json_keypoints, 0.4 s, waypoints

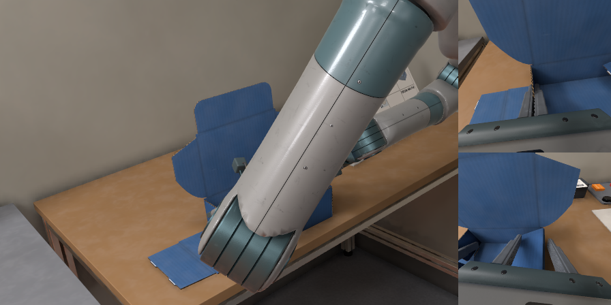R 518 -102 850, 81 -13 -57, -30 -92 -23, 70. L 594 104 807, 77 -26 -58, -31 -95 0, 2. Base. Camera -94 857 1402, 59 -71 -38, -79 -60 -10
{"right": {"points": [420.3, -86.8, 917.7, 531.6, -60.7, 859.9, 504.3, -143.6, 839.4]}, "left": {"points": [500.8, 134.2, 876.5, 590.1, 93.0, 807.0, 597.2, 114.3, 807.0]}, "base": [0.0, 0.0, 0.000]}

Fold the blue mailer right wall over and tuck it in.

{"right": {"points": [424.2, -75.2, 896.6, 528.8, -75.9, 829.5, 508.7, -137.2, 829.8]}, "left": {"points": [499.9, 133.5, 871.6, 591.2, 93.7, 804.0, 597.4, 112.7, 804.1]}, "base": [-0.1, -0.1, -0.001]}
